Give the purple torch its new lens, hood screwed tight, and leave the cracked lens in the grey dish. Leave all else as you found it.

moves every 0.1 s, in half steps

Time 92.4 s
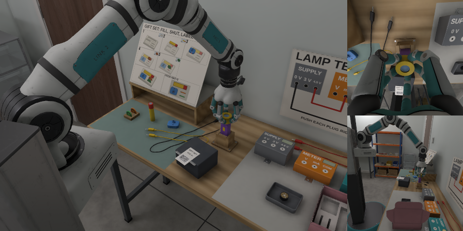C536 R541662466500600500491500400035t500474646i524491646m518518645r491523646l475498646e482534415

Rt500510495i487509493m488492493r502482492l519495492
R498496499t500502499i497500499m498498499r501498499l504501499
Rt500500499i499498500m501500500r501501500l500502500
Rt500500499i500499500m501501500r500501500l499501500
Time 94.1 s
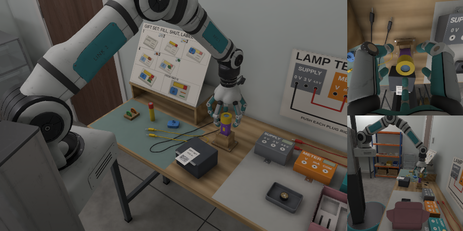C536 R541661466500600500488500401089t500447647i550483646m531543647r469542647l450484647e482534415

hold
R498490499
R497472498
R492452493505500496500
R485436486511500490500
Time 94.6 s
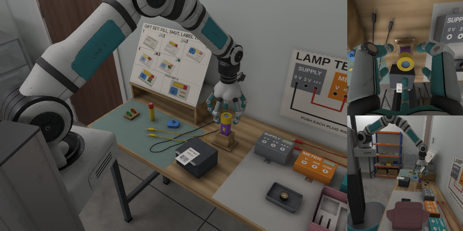C536 R541658466500600500488500401090t500447647i550483646m531543647r469543647l450484647e480530413

R476432479515500483500
R470440473518500478500
R466452471521500476500
R466456471521500476500
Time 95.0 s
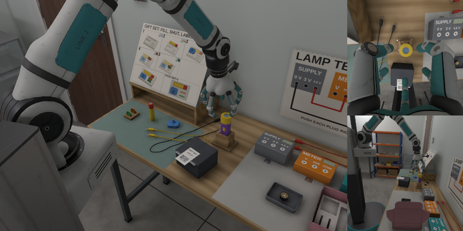C536 R536644461516598514490516402090t500447647i550483646m531543647r469543647l450484647e469513404

R466460471521500476500
R468462472520500477500
R471468474517500480500
R479474481514500485500
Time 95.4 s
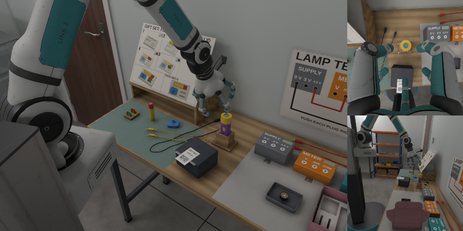C536 R530636456532590528493531405090t500447647i550483646m531543647r469543647l450484647e459502395

R486484489508500491500
R494492494503500495500
R499496497501500498500
R499498497
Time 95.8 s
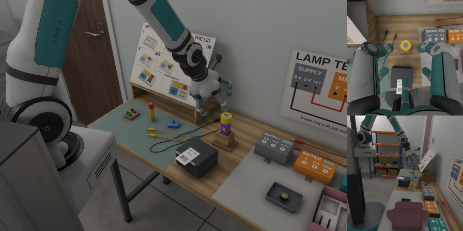C536 R528634455537588531495535407090t500447647i550483646m531543647r469543647l450484647e456500393

hold
hold
hold
hold
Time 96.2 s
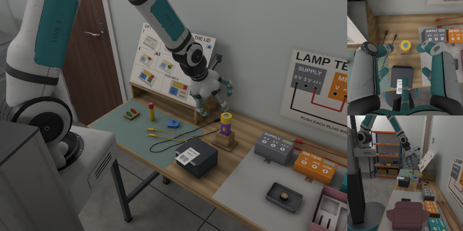C536 R528634455536588531495535407090t500447647i550483646m531543647r469543647l450484647e456500393

hold
hold
hold
hold
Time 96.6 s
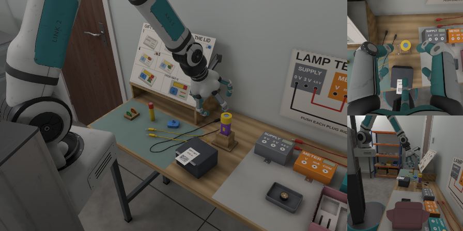C536 R528634455536588531495535407090t500447647i550483646m531543647r469543647l450484647e456500393

done
